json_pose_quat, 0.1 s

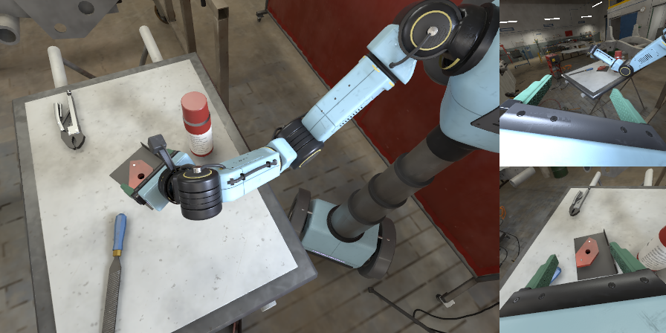R 382 -679 1169, -23 -78 -58, -96 28 1, 98. L 399 93 1336, 19 -98 -7, -92 -15 -37, 110. Camera 577 -405 1714, -46 -11 -88, -33 94 6
{"right": {"position": [0.382, -0.679, 1.169], "rotation": [0.369, 0.534, -0.710, 0.274], "gripper": 0.098}, "left": {"position": [0.399, 0.093, 1.336], "rotation": [0.328, 0.466, -0.563, 0.598], "gripper": 0.110}}

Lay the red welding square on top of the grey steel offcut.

{"done": true}
